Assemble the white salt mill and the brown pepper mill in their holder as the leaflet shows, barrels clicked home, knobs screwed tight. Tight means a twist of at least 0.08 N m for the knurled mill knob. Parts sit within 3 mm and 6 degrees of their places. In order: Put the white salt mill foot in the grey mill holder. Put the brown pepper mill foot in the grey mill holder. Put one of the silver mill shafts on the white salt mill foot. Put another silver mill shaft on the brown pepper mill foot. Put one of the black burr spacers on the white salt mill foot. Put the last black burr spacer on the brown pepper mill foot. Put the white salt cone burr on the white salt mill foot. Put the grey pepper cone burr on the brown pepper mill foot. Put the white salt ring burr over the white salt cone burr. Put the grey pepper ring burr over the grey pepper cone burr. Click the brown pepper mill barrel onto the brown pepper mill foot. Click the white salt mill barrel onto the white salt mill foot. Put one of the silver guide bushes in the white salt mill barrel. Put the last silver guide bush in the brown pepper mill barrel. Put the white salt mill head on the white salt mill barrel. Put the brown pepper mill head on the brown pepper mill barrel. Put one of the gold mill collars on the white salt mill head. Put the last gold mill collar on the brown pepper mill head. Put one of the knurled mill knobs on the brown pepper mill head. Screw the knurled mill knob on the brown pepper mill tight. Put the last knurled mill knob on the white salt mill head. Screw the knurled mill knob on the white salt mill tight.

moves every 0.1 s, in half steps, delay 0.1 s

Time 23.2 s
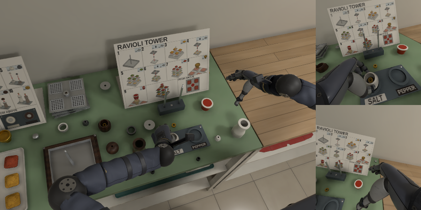C559 R585699390458591496490500600096t515488623i521606624m504606625r487607622l472604602e680661329 L529740356542589519539501408023t515479624i515428625m506455563r490457556l478458550e452676285

L500514500
L500514500
L500514500
L499516498
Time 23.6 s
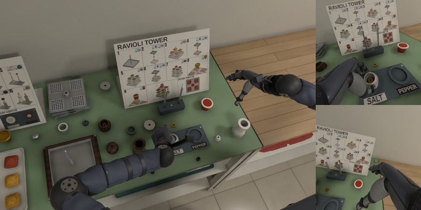C559 R585699390458591496490500600096t515488623i521606624m504606625r487607622l472604602e680661329 L529743356542589519539501408023t515479624i515428625m506455563r490457556l478458550e452678285

hold
L500502500
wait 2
Lt500489498i502512498
Lt501500500i500501500
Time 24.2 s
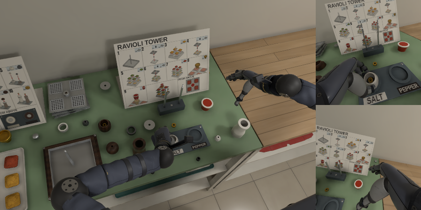C559 R585699390458591496490500600096t515488623i521606624m504606625r487607622l472604602e680661329 L529744356542589519539501408023t515479624i515428625m506455563r490457556l478458550e452679285

Lt500502500i500499500
Lt500503500i500497500
Lt500503500i500496500
Lt500507500i500493500m500501503r500501502l500501501
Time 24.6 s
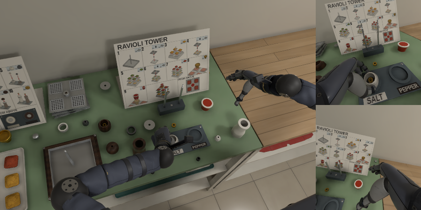C559 R585699390458591496490500600096t515488623i521606624m504606625r487607622l472604602e680661329 L529744356542589519539501408027t515482624i515425626m506455563r490457556l478458550e452679285

Lt500505500m500501506r500502506l501502505
Li500497500m500500506r500501505l500502504
Lm500500506r500501503l501502505
Lm500500505r500500502l500501504
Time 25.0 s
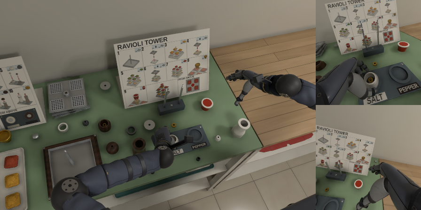C559 R585699390458591496490500600096t515488623i521606624m504606625r487607622l472604602e680661329 L529744356542589519539501408035t515487624i515419626m506456569r490459561l478460555e452679285

L496496498r500500502l501500504
L491486495m500500502r500500502l500500502
L484476493r500500502l500500501
L477468491r500500502l500500501e483472483
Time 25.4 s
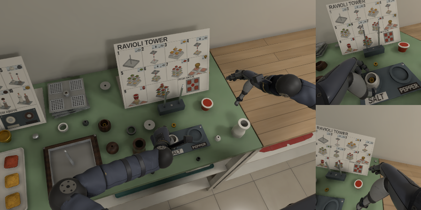C559 R585699390458591496490500600096t515488623i521606624m504606625r487607622l472604602e680661329 L528743355542589519539501408035t515488624i515419626m506456574r490459563l479461559e452678284

L470462486r500500502e477464475
L466454484
L465456485
L469462487r500500501
